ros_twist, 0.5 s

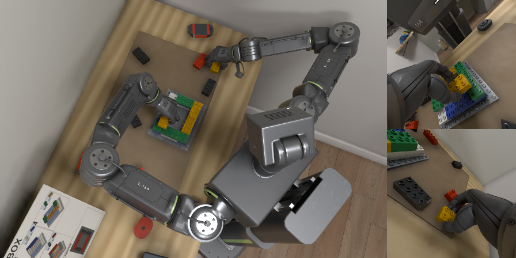R 405 -288 28, 0 0 -100, 93 37 0, 27, tips 12 18 104, 20 57 105, 5 58 105, -9 36 47, -19 36 43. L 384 12 95, -1 0 -100, 94 34 -1, 27, tips 13 -18 104, 20 -58 105, 6 -58 105, -9 -35 47, -18 -35 43. Base. Camera 137 322 1346, 12 -27 -96, -73 -67 10

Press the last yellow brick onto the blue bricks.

right_twist: {linear: {x: 0.000, y: 0.000, z: 0.000}, angular: {x: 0.00, y: 0.00, z: 0.00}}
right_gripper: {position: 0.012}
right_thumb: {thumb_x: 0.000, thumb_y: 0.000, thumb_z: 0.000}
right_index: {index_x: 0.000, index_y: 0.000, index_z: 0.000}
right_middle: {middle_x: 0.000, middle_y: 0.000, middle_z: 0.000}
right_ring: {ring_x: 0.000, ring_y: 0.000, ring_z: 0.000}
right_little: {little_x: 0.000, little_y: 0.000, little_z: 0.000}
left_twist: {linear: {x: 0.023, y: -0.018, z: -0.053}, angular: {x: 0.01, y: 0.00, z: -0.01}}
left_gripper: {position: 0.012}
left_thumb: {thumb_x: 0.000, thumb_y: 0.000, thumb_z: 0.000}
left_index: {index_x: 0.000, index_y: 0.000, index_z: 0.000}
left_middle: {middle_x: 0.000, middle_y: 0.000, middle_z: 0.000}
left_ring: {ring_x: 0.000, ring_y: 0.000, ring_z: 0.000}
left_little: {little_x: 0.000, little_y: 0.000, little_z: 0.000}
cmd_vel: {linear: {x: 0.000, y: 0.000}, angular: {z: 0.000}}
